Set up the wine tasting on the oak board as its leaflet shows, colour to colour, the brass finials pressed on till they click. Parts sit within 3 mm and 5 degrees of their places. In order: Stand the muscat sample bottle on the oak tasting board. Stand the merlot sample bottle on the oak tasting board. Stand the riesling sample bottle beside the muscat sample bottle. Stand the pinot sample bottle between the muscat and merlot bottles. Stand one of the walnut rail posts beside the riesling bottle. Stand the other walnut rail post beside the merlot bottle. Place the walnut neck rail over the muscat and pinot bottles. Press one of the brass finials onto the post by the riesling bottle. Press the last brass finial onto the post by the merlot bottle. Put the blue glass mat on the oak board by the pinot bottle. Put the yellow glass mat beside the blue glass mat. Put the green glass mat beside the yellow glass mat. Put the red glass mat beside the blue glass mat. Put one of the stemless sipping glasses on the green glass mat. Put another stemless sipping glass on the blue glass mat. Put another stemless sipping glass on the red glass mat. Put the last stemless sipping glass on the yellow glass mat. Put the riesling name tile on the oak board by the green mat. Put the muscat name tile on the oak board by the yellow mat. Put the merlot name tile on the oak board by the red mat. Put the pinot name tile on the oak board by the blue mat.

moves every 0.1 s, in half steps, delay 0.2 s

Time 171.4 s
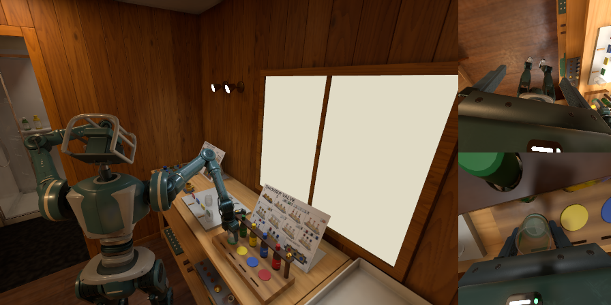C520 R506710476515599508555499417057e470610524 L329620536500600500599500515110e272579488

hold
R500490500e497488499
R500474500
R498448501
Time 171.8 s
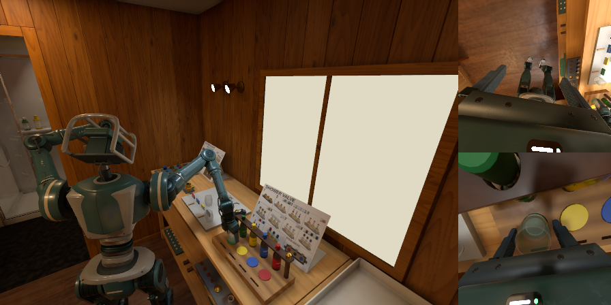C520 R506711476515599508555499417070e470610524 L329620536500600500599500515110e272579488

R499420503
R494404510
R486402524
R472422545
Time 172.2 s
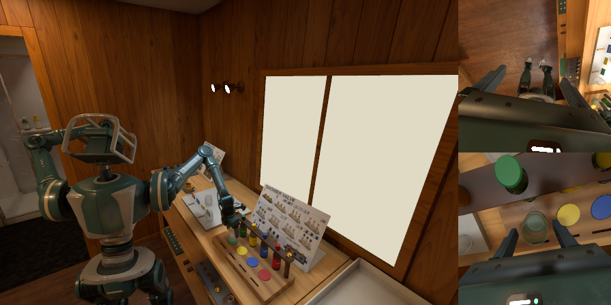C520 R506697476515599508555498417070e461602527 L329620536500600500599500515110e272579488

R459456571
R459484591501502502500
R469500600
R480506605
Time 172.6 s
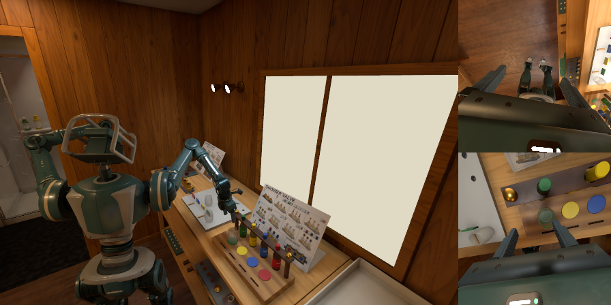C520 R500683488515598508555498416070e440597532 L329620535500600500599500515110e272579488

R490506606
R498504607
R502506606503502501500
R505506607e475516505
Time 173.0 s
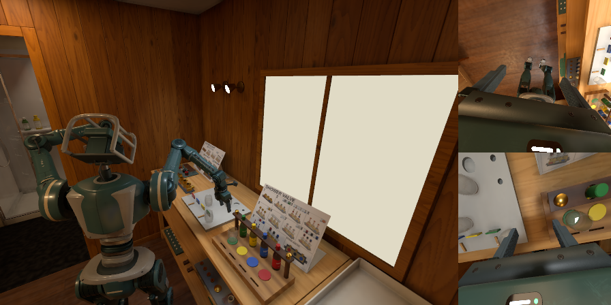C520 R497684511515599508554499416070e424600535 L329620535500600500599500515110e272579488

R508504605e484516504
R508504605e492522507
R508506605e502526508
R509508607
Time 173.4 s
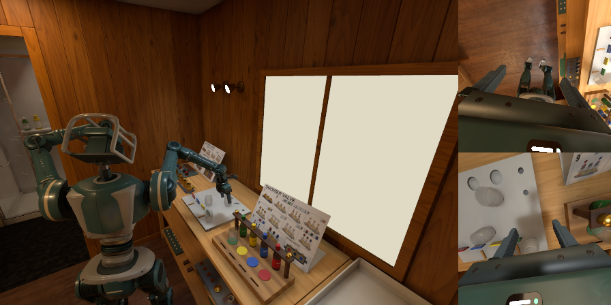C520 R498685534515598509554499416070e419605536 L329620535500600500599500515110e272579488

R510510604502502499500
R510524595
R507548583
R507558558
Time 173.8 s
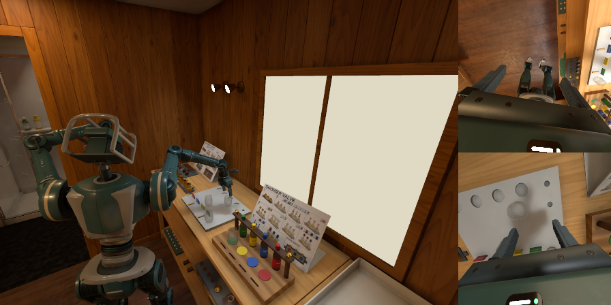C520 R501688558516598509553499415070e422612538 L329620536500600500599500515110e272579488

R505552529503500501500e521528504
R502534508
hold
hold
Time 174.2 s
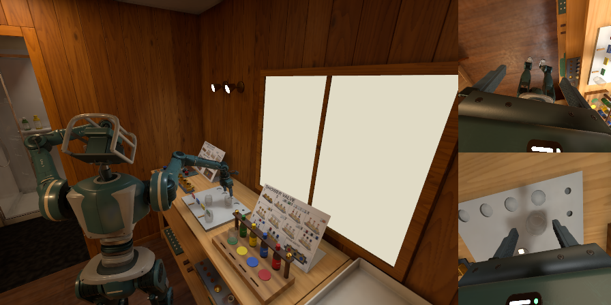C520 R502699568515598510553500415070e426620539 L329620536500600500599500515110e272579488

hold
hold
R500518496497502499500
R499538494
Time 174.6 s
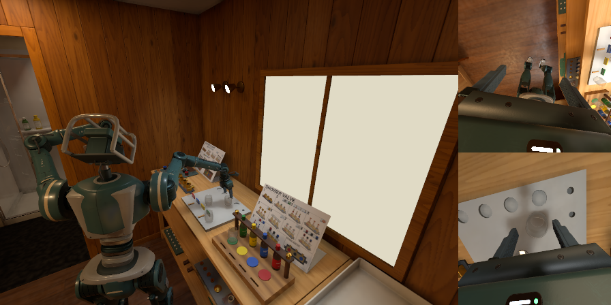C520 R502699568515598510553501415070e426620539 L329620536500600500599500515110e272579488

R500560496
R501570497
R499560498
R498540501
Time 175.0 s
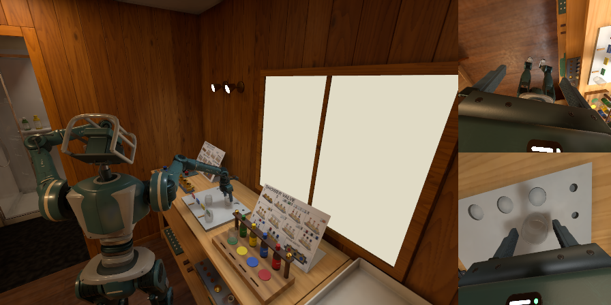C520 R502711567516598509552499415070e427627540 L329620536500600500599500515110e272579488

R500518500
R500506500
hold
hold
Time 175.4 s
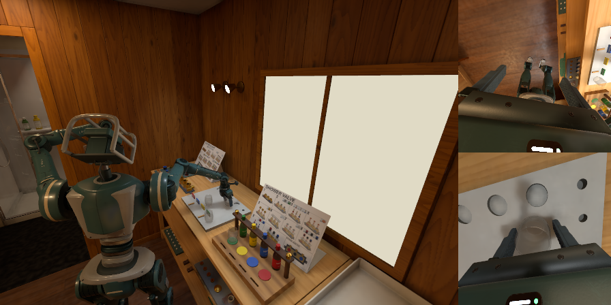C520 R502716567516598509552499415070e428631540 L329620535500600500599500515110e272579488

R500498500499500498482
hold
hold
hold
R500498500
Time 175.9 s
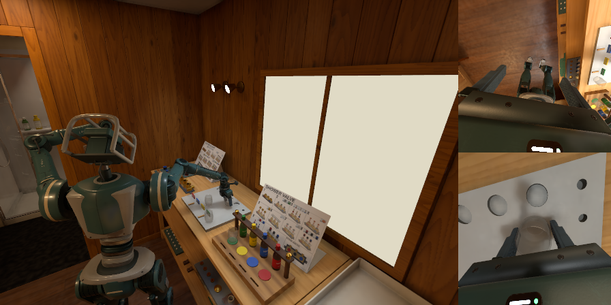C520 R502716567517598509552499415058e427631540 L329620536500600500599500515110e272579488

R500484500500500500492e503480501
R500466500e497474502
R500460500e496476500
R500462500
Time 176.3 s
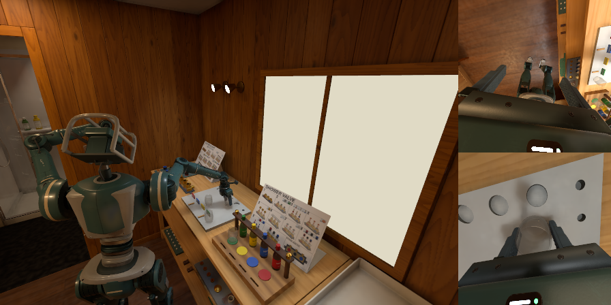C520 R502713567517598509552499415057e427628540 L329620536500600500599500515110e272578488

R500476500
hold
hold
R500498500
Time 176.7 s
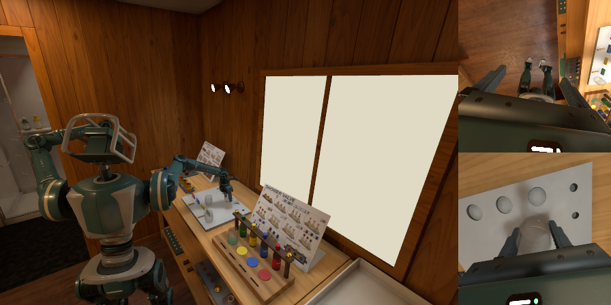C520 R502708567517598509552499415057e426625540 L329620536500600500599500515110e272579488

R501498497
R507492484
R515484469
R527472446
R539462426501498502500
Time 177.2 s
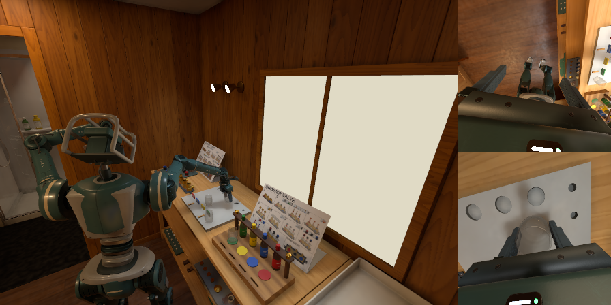C520 R503707565517598508552498415057e426623540 L329620536500600500599500515110e272579488

R544458414e531458494
R543458412e535458492
R543456412e536462491
R543456412e540466489
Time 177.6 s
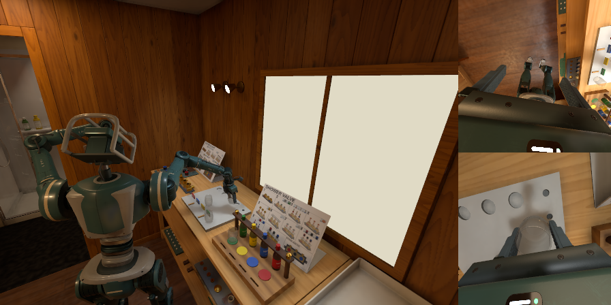C520 R511699548516598509553500415057e433615539 L329620535500600500599500515110e272579488

R544458411e545468486
R544458411e549470484
R544456411499498498500e551470481
R543458412
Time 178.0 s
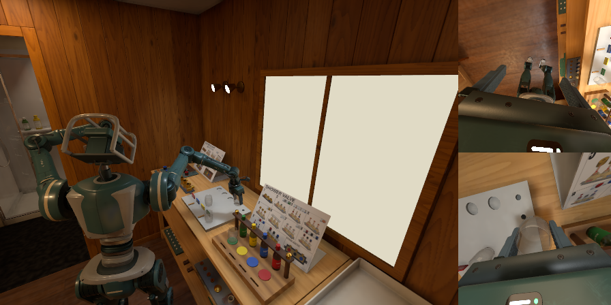C520 R520689529515598509553499415057e442608536 L329620536500600500599500515110e272579488

R543458412
R542458410500500500500
R537462406
R532466405
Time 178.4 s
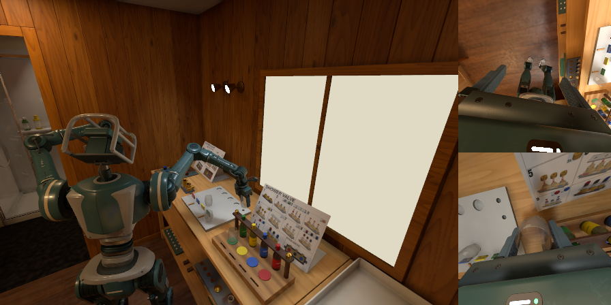C520 R529680509516598509554499416057e454603530 L329620536500600500599500515110e272579488

R523470402500498500500
R517474399e555480458
R511480396
R503486395
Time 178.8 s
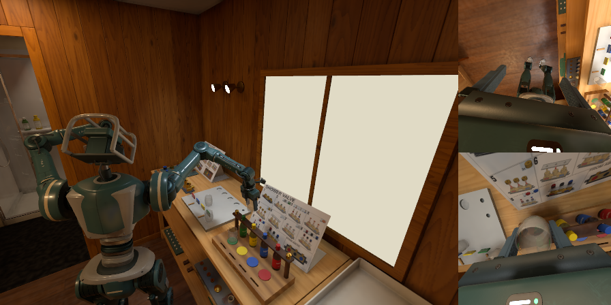C520 R534673488515598509555499416057e467599522 L329620536500600500599500515110e272579488

R495492393
R489498394
R486504396
R485516399
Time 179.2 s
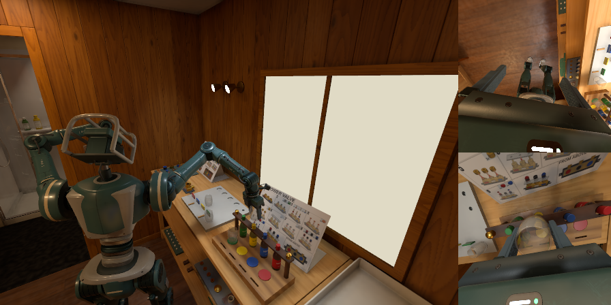C520 R534670465515598509555500416057e478598513 L329620536500600500599500515110e272579488

R487540411
R490566428497498499500
R495588457
R496600481500500500500
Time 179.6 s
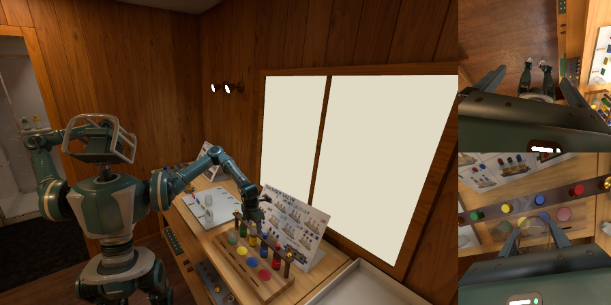C520 R531676444514599509555500416057e489602502 L329620535501600500599499515110e272579488

R500604496
R500598500
R501574502
R501548502
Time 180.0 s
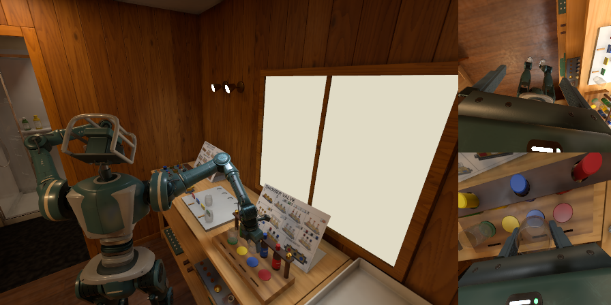C520 R530698440514599509556500417057e495609495 L329620536500600500599499515110e272579488

R500524500
hold
hold
hold
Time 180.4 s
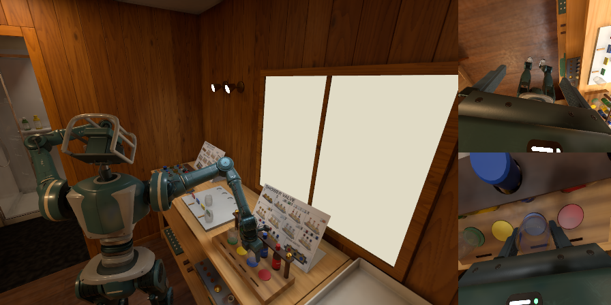C520 R530708440514599509556500417057e496611492 L329620536500600500599500515110e272579488

R497506502
R497514504498500501500
R499516503
R498514501
hold
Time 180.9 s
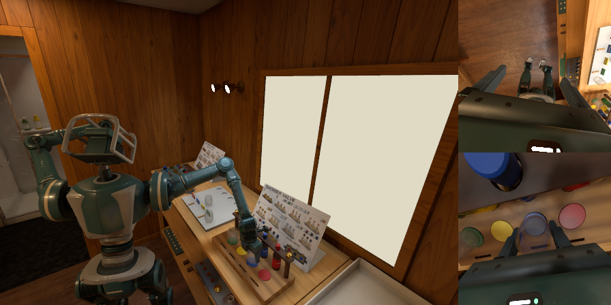C520 R530710441514599508556499417057e497611492 L329620535500600500599500515110e272579488

R500502500
hold
hold
R500502500500500500513
hold
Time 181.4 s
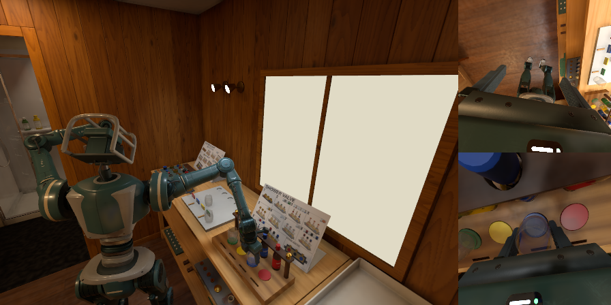C520 R529711441514599508556499417057e497612492 L329620536500600500599500515110e272579488

hold
hold
R500496500
R500482500
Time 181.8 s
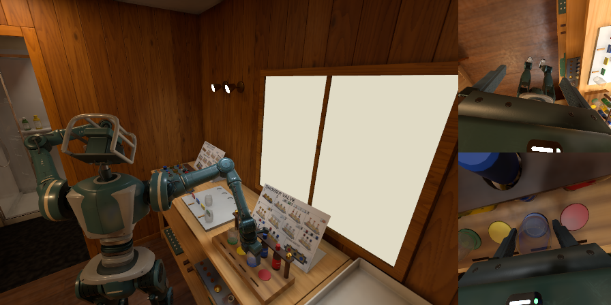C520 R529711441514599508556499417070e497612492 L329620535500600500599500515110e272579488

R500462500e491482509
R498432501
R496410505
R486406519
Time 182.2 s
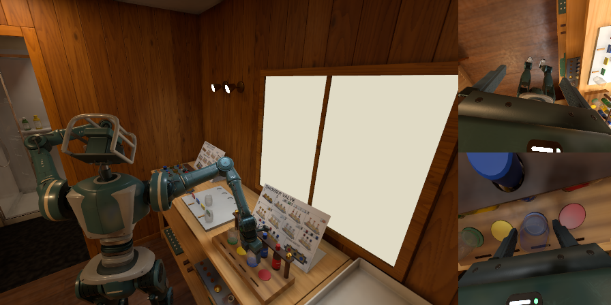C520 R529705441514599508556499417070e495608494 L329620536500600500599500515110e272579488

R471416539
R454446562
R443476578500502500500
R438500585
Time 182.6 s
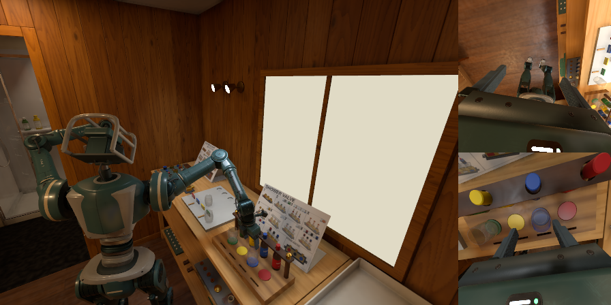C520 R525686447514599508555499417070e485599506 L329620535500600500599500515110e272579488

R438510585
R438514585
R438514587502502499500
R438514587e415476536
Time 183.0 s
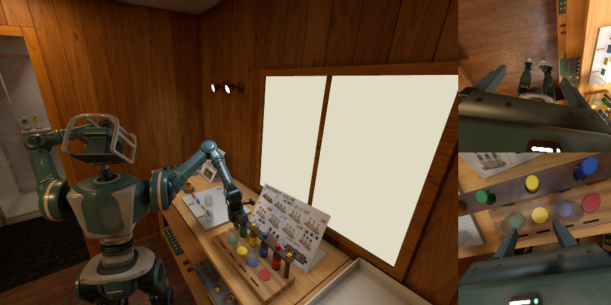C520 R512686465515599508555498416070e468593518 L329620536500600500599500515110e272579488

R438514585
R438514585501500502500
R436514586
R436514586503502501500
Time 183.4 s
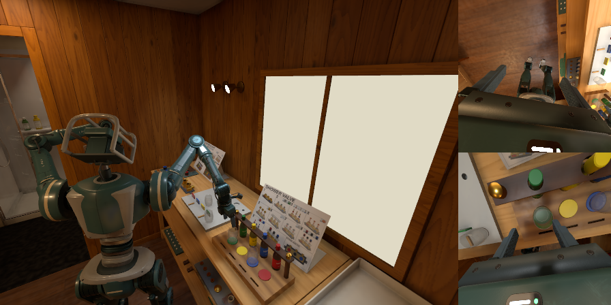C520 R498689484516598508554498416070e448589526 L329620535500600500599500515110e272579488

R438512585
R438514585e404492501
R438514585e410494495
R439518584e418500493
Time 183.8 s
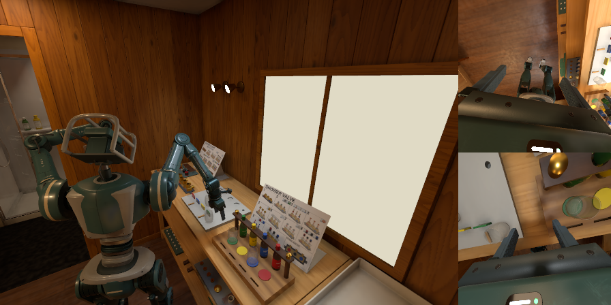C520 R485692503516598509553499415070e426588529 L329620536500600500599500515110e272579488

R443522578501502502500
R459524557
R476524531
R489516513
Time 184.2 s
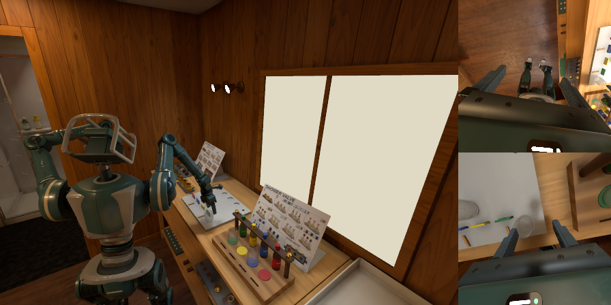C520 R473697521516598509552499415070e411590528 L329620536500600500599500515110e272579488

hold
hold
hold
hold
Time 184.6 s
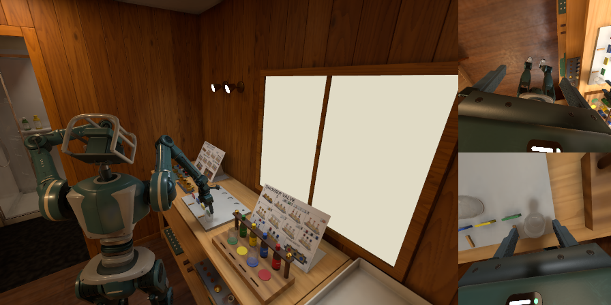C520 R471699523516598509552499415070e410591528 L329620535500600500599500515110e272579488

R498518501498500501500
R497538502497498502500
R498558501
R500570500
R500560500
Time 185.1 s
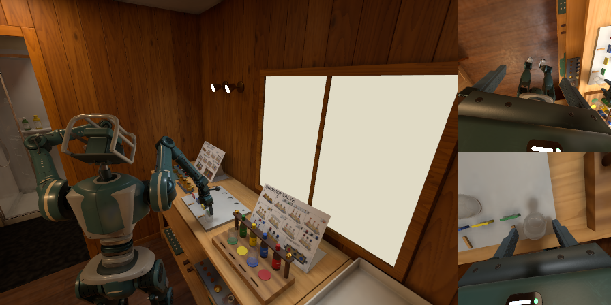C520 R470705523515599508553499415070e412598532 L329620535500600500599500515110e272579488

R500540500
R498518501
hold
hold
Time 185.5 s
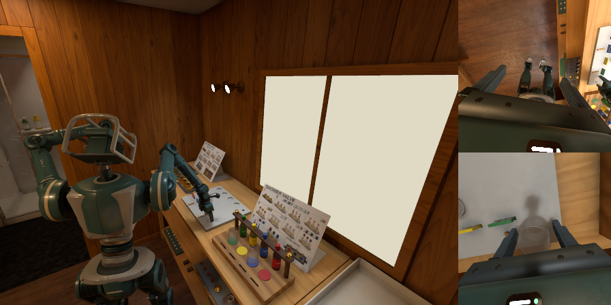C520 R470716523515599507553498415070e413607536 L329620536500600500599500515110e272579488

hold
R502500499500500500482
hold
R500500500
hold
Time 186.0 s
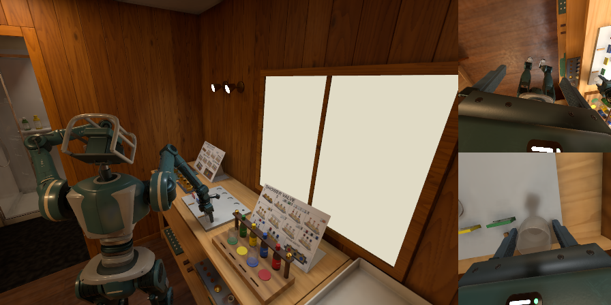C520 R470716523515599508553499415060e413607536 L329620536500600500599500515110e272579488

hold
hold
R500490500500500500493
R500474500500500500504
R500462500e501458486
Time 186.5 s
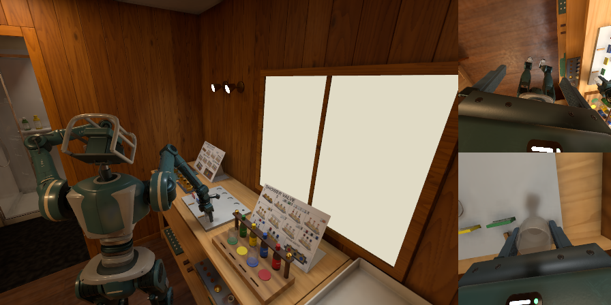C520 R470716523515599508553498415057e413606535 L329620536500600500599500515110e272579488

R500460500e500456484
R502468499e499468487
Re499486494
hold
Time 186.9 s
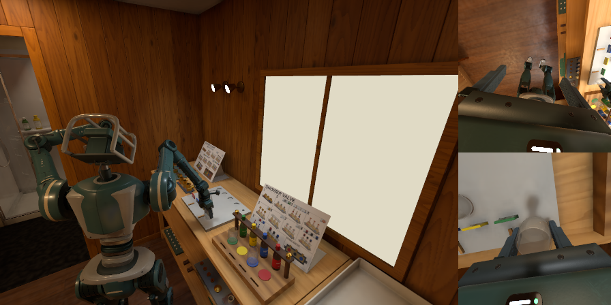C520 R470708523515599508553499415057e412598532 L329620535500600500599500515110e272579488

hold
R508492486
R520482470
R538470449
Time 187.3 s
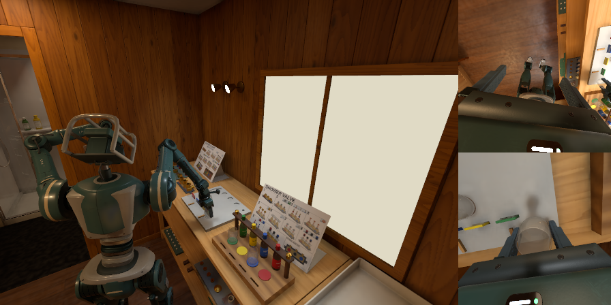C520 R471707522515599508553498415057e413598532 L329620536500600500599500515110e272579488

R552460432
R557456422
R558456420
R558454420499498498500e577480489
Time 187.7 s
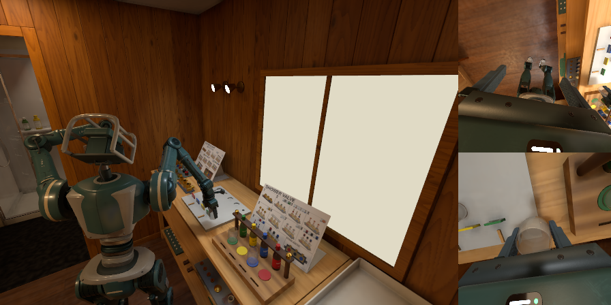C520 R481699509515599508553499415057e423595532 L329620536500600500599500515110e272579488

R559454421
R560456419
R560460419
R560464419
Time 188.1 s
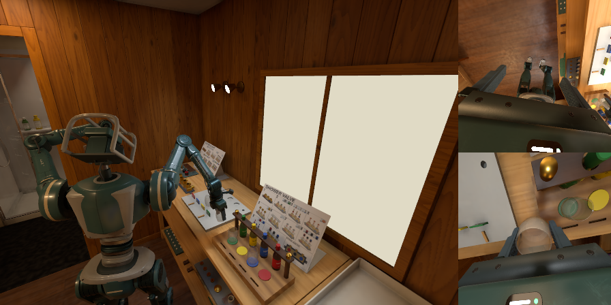C520 R493689491515599508554499416057e441591529 L329620535500600500599499515110e272579488

R562468418
R562472415
R564476414500498500500
R564482414
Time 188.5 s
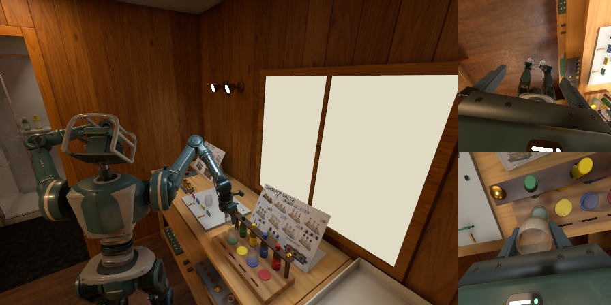C520 R506682473514599508554499416057e460591522 L329620536501600500599499515110e272579488

R564488414
R564492414
R563496412
R563498412
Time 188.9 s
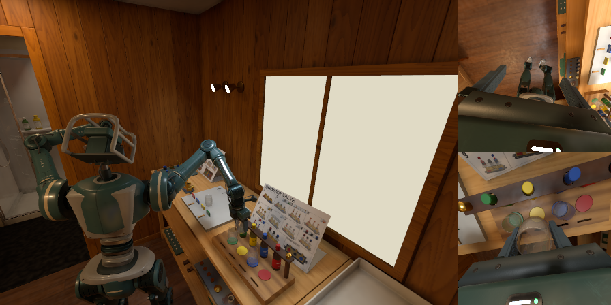C520 R520679454514599508555499416057e479595510 L329620536501600500599499515110e272579488

R564502414499498498500
R562510415
R560524419
R550552433
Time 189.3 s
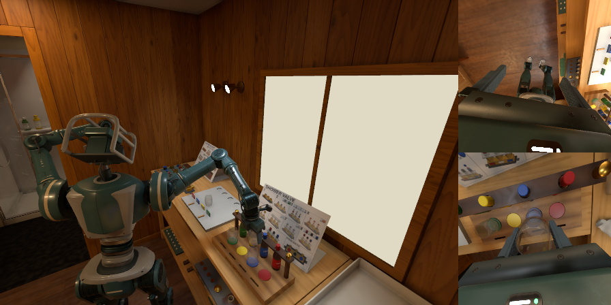C520 R534680434513599508556499417057e493604495 L329620536501600500599499515110e272579488

R537578452
R522594474
R509598491
R503578501
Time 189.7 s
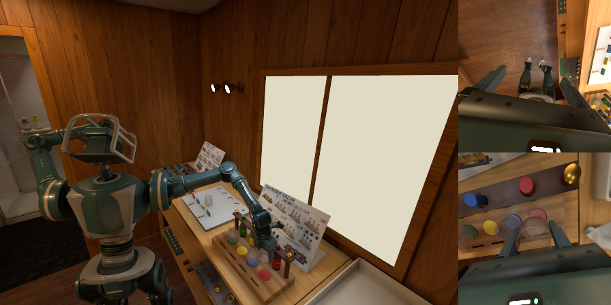C520 R542695423513599508556499417057e501616482 L329620535500600500599499515110e272579488

R501550502
R501524502
hold
hold
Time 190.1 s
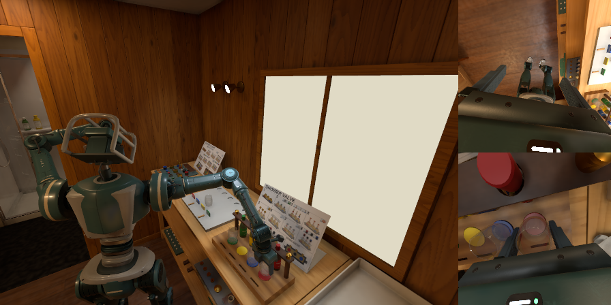C520 R542707423514599508556499417057e502620479 L329620535500600500599500515110e272579488

hold
R498508501
R497516502
R498516501
R501512502
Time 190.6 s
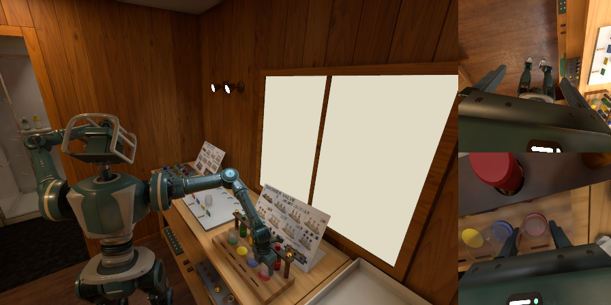C520 R542709423514599508556499417057e502620478 L329620536500600500599500515110e272579488

R500508500
hold
hold
R500502500501500502513
hold
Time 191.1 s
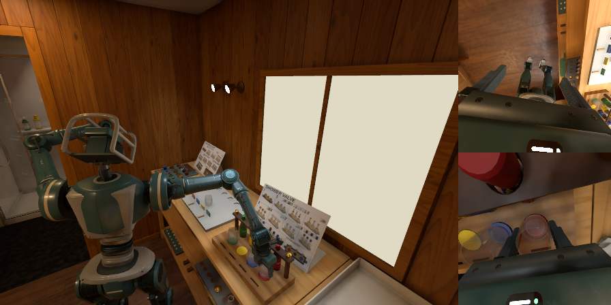C520 R542711423514599508556499417057e503621478 L329620536500600500599500515110e272579488

R500500500
hold
R500496500
R500482500
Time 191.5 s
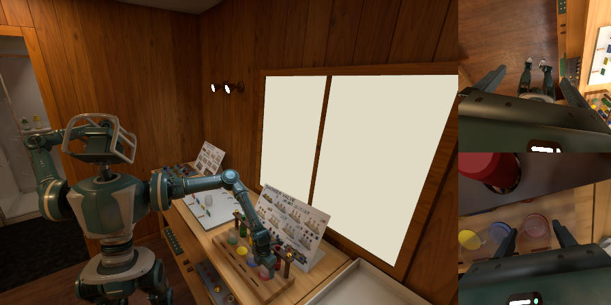C520 R542711423513599508556500417070e503621477 L329620535500600500599500515110e272579488

R500460500
R499430503
R494408506
R482404521e480450538
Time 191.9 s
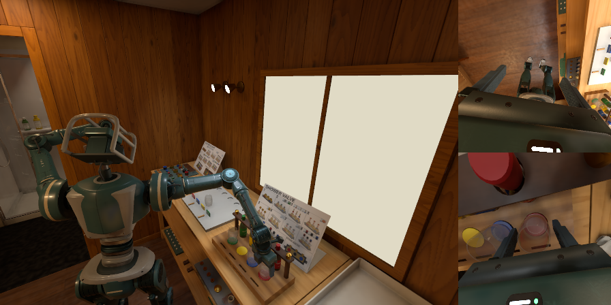C520 R541705423513599508555500417070e502618480 L329620535500600500599500515110e272579488

R469416543
R454444565
R441474579500500500500
R436496586
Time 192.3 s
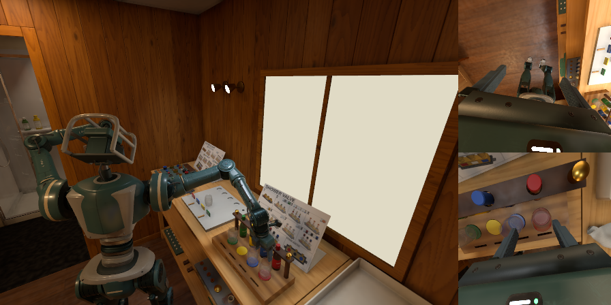C520 R537686430514599508555499417070e495606491 L329620535500600500599500515110e272579488

R434506587
R432510588
R433510590501502502500
R435510589
